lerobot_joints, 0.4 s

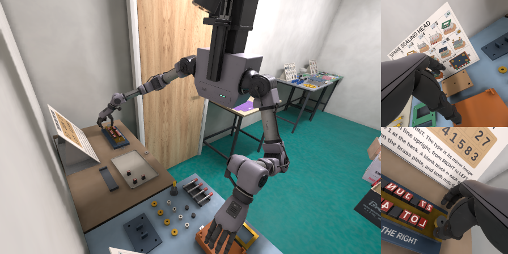R joints -7 58 66 73 -35 -16, 381 -708 61, 0 0 -100, 98 -20 0, 54, tips 13 11 125, 23 80 125, 5 79 125, -11 40 66, -27 38 59. L joints 3 30 117 25 -80 13, 486 386 198, 0 0 -100, -100 0 0, 96, tips 15 12 123, 26 -105 124, 5 -106 125, -16 -106 122, -40 -102 103. Torso joints 594. Base. Camera 838 516 795, -65 -56 -51, -69 72 8
{"right_j1.pos": -7.4, "right_j2.pos": 58.1, "right_j3.pos": 66.0, "right_j4.pos": 73.2, "right_j5.pos": -34.6, "right_j6.pos": -16.3, "right_grip.pos": 56, "right_thumb_x.pos": 12.7, "right_thumb_y.pos": 10.7, "right_thumb_z.pos": 124.7, "right_index_x.pos": 23.5, "right_index_y.pos": 79.6, "right_index_z.pos": 125.2, "right_middle_x.pos": 5.0, "right_middle_y.pos": 79.1, "right_middle_z.pos": 125.5, "right_ring_x.pos": -11.3, "right_ring_y.pos": 40.0, "right_ring_z.pos": 65.9, "right_little_x.pos": -27.1, "right_little_y.pos": 37.7, "right_little_z.pos": 59.2, "left_j1.pos": 3.3, "left_j2.pos": 30.2, "left_j3.pos": 116.7, "left_j4.pos": 25.2, "left_j5.pos": -80.0, "left_j6.pos": 13.3, "left_grip.pos": 100, "left_thumb_x.pos": 15.0, "left_thumb_y.pos": 12.0, "left_thumb_z.pos": 123.1, "left_index_x.pos": 25.9, "left_index_y.pos": -105.4, "left_index_z.pos": 124.4, "left_middle_x.pos": 5.0, "left_middle_y.pos": -106.2, "left_middle_z.pos": 125.3, "left_ring_x.pos": -16.1, "left_ring_y.pos": -106.3, "left_ring_z.pos": 121.7, "left_little_x.pos": -39.7, "left_little_y.pos": -102.0, "left_little_z.pos": 103.2, "t1.pos": 594.2, "forward.pos": 0.0, "left.pos": 0.0, "turn_left.pos": 0.0}

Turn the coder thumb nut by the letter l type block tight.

{"right_j1.pos": -0.5, "right_j2.pos": 54.9, "right_j3.pos": 62.1, "right_j4.pos": 69.8, "right_j5.pos": -38.1, "right_j6.pos": -18.4, "right_grip.pos": 49, "right_thumb_x.pos": 16.6, "right_thumb_y.pos": 17.4, "right_thumb_z.pos": 124.1, "right_index_x.pos": 23.6, "right_index_y.pos": 79.4, "right_index_z.pos": 125.6, "right_middle_x.pos": 5.0, "right_middle_y.pos": 79.2, "right_middle_z.pos": 125.4, "right_ring_x.pos": -11.3, "right_ring_y.pos": 40.0, "right_ring_z.pos": 66.0, "right_little_x.pos": -27.4, "right_little_y.pos": 37.7, "right_little_z.pos": 58.8, "left_j1.pos": 3.4, "left_j2.pos": 29.9, "left_j3.pos": 116.6, "left_j4.pos": 25.0, "left_j5.pos": -80.1, "left_j6.pos": 13.2, "left_grip.pos": 100, "left_thumb_x.pos": 15.0, "left_thumb_y.pos": 11.9, "left_thumb_z.pos": 123.1, "left_index_x.pos": 25.9, "left_index_y.pos": -105.4, "left_index_z.pos": 124.4, "left_middle_x.pos": 5.0, "left_middle_y.pos": -106.2, "left_middle_z.pos": 125.3, "left_ring_x.pos": -16.1, "left_ring_y.pos": -106.3, "left_ring_z.pos": 121.7, "left_little_x.pos": -39.7, "left_little_y.pos": -102.0, "left_little_z.pos": 103.2, "t1.pos": 594.2, "forward.pos": 0.1, "left.pos": 0.0, "turn_left.pos": 0.0}
